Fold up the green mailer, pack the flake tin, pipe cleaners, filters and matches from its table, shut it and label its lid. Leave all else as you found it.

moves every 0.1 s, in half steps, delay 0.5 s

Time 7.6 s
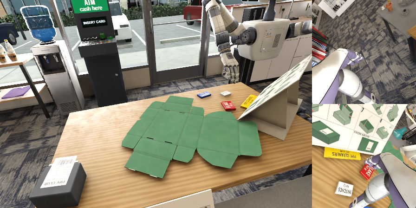C532 R598601473500600500523500403096t515488623i521606624m504606625r487607622l472604602e588507563 L726554442500600500477500597096t515512623i521394624m504394625r487393622l472396602e777541517

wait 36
B500497500
B500492500
B500487500
B500483501
B500478501
B500473501
B500469501
B500465501
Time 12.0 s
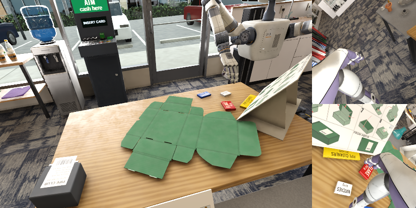C532 R597600472500600500523500403096t515488623i521606624m504606625r487607622l472604602e587506563 L725554442500600500477500597096t515512623i521394624m504394625r487393622l472396602e775541517

B500461501
B500456501
B499453501
B499448501
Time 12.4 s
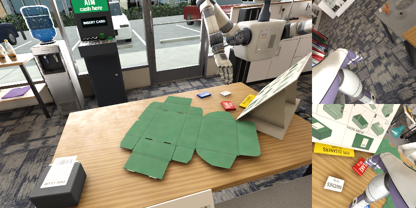C532 R587601470500600500524500403096t515488623i521606624m504606625r487607622l472604602e578506561 L715554439500600500476500597096t515512623i521394624m504394625r487393622l472396602e767541515

B500445501
B500442502
B499439502
B499436502
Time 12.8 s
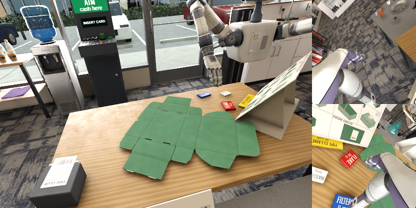C532 R571601465500600500524500403096t515488623i521606624m504606625r487607622l472604602e562506557 L699554435500600500476500597096t515512623i521394624m504394625r487393622l472396602e751541511

B500434501
B499431502
B498430502
B499428502
